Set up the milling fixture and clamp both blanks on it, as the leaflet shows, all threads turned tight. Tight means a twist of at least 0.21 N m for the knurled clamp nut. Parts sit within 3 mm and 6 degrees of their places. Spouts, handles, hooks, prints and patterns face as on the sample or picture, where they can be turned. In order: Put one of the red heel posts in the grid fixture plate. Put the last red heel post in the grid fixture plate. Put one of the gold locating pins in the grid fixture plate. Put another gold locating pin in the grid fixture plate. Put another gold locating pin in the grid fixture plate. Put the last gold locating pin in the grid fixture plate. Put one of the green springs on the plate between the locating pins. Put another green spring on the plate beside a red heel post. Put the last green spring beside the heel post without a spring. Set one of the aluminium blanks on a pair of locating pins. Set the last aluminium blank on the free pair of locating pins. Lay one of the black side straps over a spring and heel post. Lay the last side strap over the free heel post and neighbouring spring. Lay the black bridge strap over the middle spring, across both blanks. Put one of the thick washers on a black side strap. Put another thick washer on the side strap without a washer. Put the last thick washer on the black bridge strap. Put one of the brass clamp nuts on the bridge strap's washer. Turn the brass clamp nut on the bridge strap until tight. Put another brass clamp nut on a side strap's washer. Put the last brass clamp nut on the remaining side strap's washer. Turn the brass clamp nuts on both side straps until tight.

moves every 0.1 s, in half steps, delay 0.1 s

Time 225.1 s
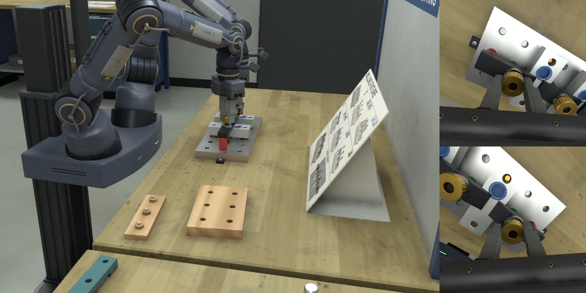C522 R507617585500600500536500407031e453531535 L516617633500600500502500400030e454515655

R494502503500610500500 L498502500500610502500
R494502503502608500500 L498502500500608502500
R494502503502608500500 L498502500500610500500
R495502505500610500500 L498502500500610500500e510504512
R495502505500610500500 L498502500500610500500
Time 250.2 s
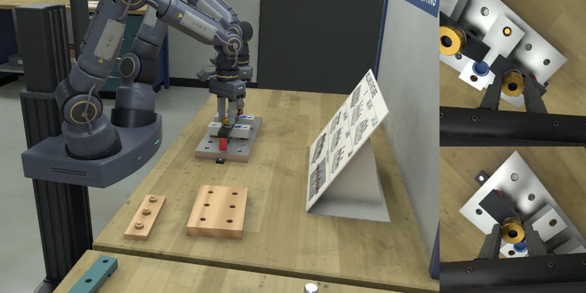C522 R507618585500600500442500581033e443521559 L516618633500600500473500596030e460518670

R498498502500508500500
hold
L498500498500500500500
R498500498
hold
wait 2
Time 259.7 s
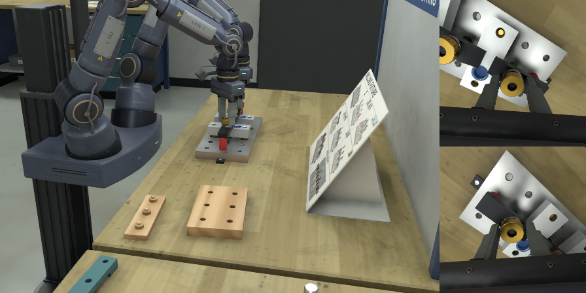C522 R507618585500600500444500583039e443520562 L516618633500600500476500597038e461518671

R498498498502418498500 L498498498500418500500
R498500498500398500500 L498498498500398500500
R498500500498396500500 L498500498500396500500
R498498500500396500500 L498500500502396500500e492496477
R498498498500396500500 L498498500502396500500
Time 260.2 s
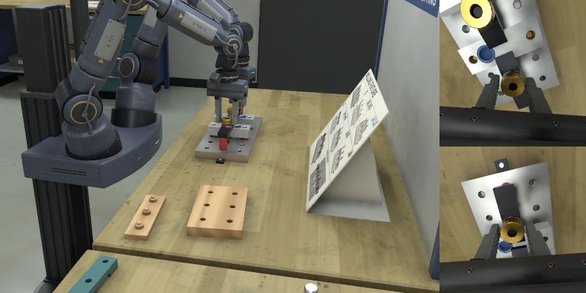C522 R507618585500600500401500514039e444521556 L516618633500600500412500547038e460518667

R498498498500398500500 L498498498500398498500
R498498500500396500500 L498498500500396498500
R498498500500396500500 L498498500500396500500
R498500498500398500500 L498498498500398500500
R498500500500398500500 L498500500500398500500
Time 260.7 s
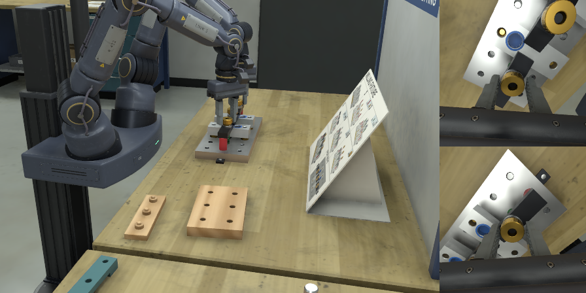C522 R507618585500600500430500429039e446523549 L516618633500600500410500457038e458517663

R498500500500398500500 L498500500500398500500e495496472
R498498500500402500500 L498498500500400500500
R498498498500410500481 L498498498500410500481
R498500500500440500500 L498498500500440500500
R498500500500472500500 L498498500500472500500
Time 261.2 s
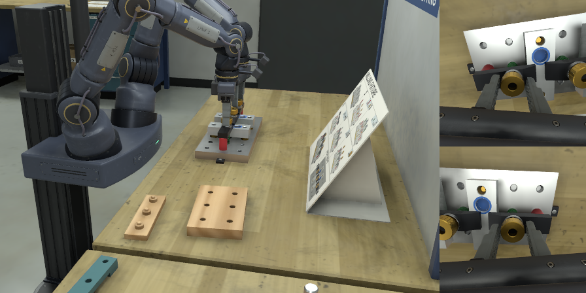C522 R506618585500600500502500400032e449526544 L516618633500600500468500405038e456516658

hold
R498500500500498500500 L498500500
hold
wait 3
R498500500500542500500 L498500500500542500500
R498500500500584500500 L498500500500584500500
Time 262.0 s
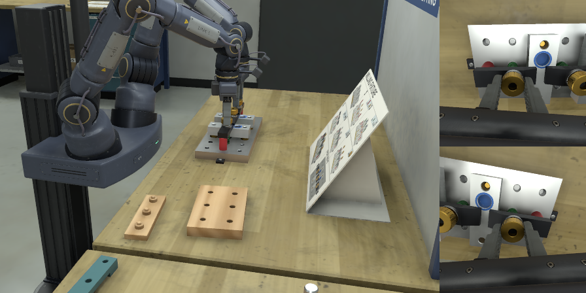C522 R506618585500600500504500400032e449525544 L516618633500600500469500405032e456516658

R498500500500604500500 L498500500500604500500
R500498500500600500500 L498500500500600500500
R498498500500484500500 L498498500500484500500
hold
L500498498
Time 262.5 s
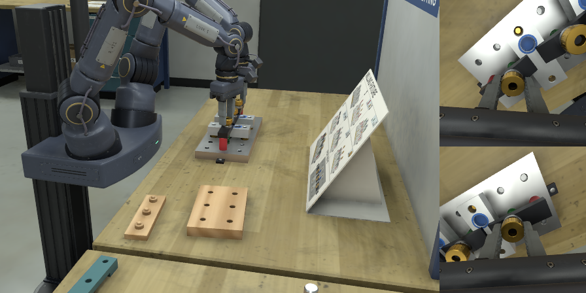C522 R506618585500600500464500407031e448524547 L516618633500600500435500424033e457516661

hold
hold
R498498500500510500500 L500498498500512500500
R498498500500522500500 L500498498500526500500
R498498500500532500500 L498498500500534500500
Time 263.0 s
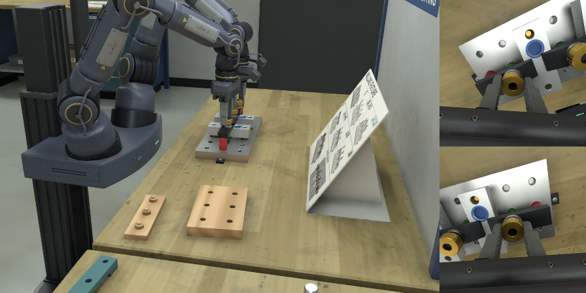C522 R506618585500600500461500408030e447524547 L517618633500600500431500427032e458516661

R498498500500534500500 L498498500500532500500
R498498500500524500500 L498498500500522500500
hold
hold
R498498498500506500513 L498498500500502498511
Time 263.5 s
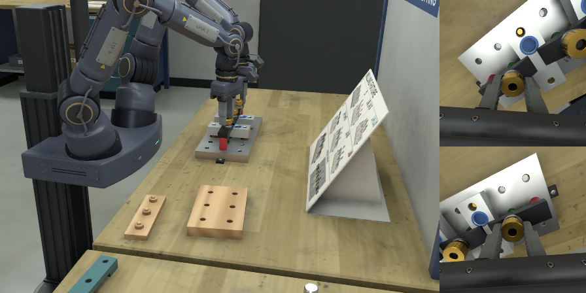C522 R506618585500600500449500414031e447524548 L517618633500600500422500438032e458516662

hold
L498498500500502500500
hold
R498496500 L498496500
R498476498500496500500 L498476502
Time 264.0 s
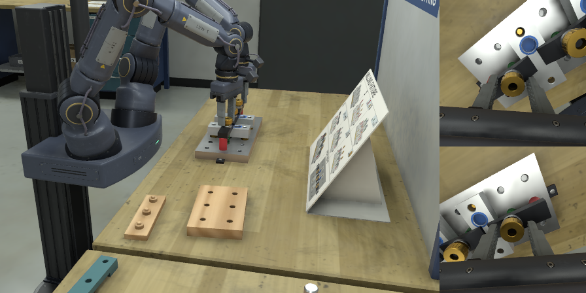C522 R506618585500600500447500415044e447524548 L517618633500600500421500439044e458516662

R497450492500492498500 L501450508500498500500
R490432465500494498500 L508430533
R482426436 L514424565
R475426409 L520428590
R472436401 L524438599
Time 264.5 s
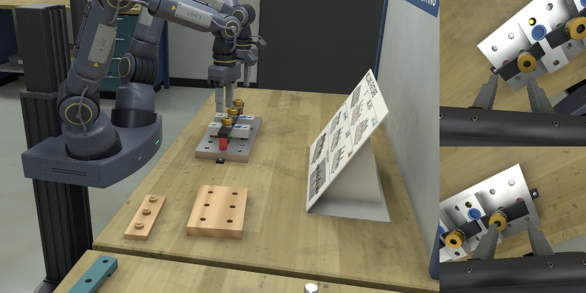C522 R503602573501600500450500413044e435519542 L520602645500600500422500438044e451515671

R474448399 L524448599
R475464407 L521462592
R481488426 L515486572
R485508452 L510508547
R492512477 L506512523
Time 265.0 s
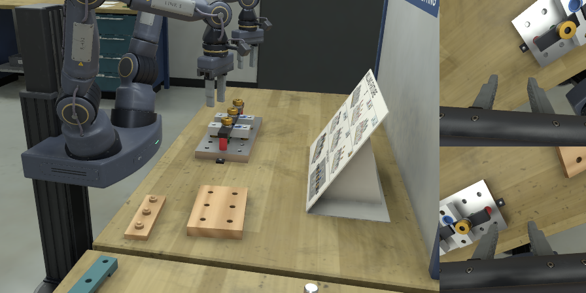C522 R498595552500600500450500413044e424518535 L525595666500600500421500438044e450516676

hold
hold
hold
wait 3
R500498500
hold
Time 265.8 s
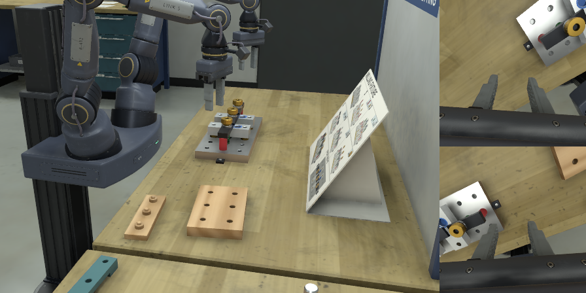C522 R498596551500600500450500413044e424518535 L525596667500600500422500438044e450516676

hold
hold
hold
hold
hold
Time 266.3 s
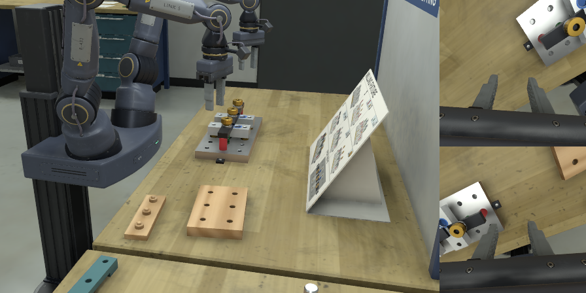C522 R498596551500600500450500413044e424518535 L525596667500600500422500438044e450516676

hold
hold
hold
hold
hold
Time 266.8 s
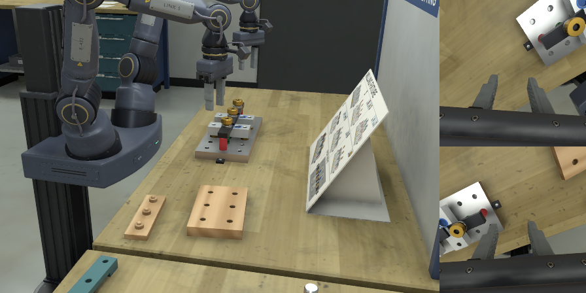C522 R498596551500600500450500413044e424518535 L525596667500600500422500438044e450516676

done
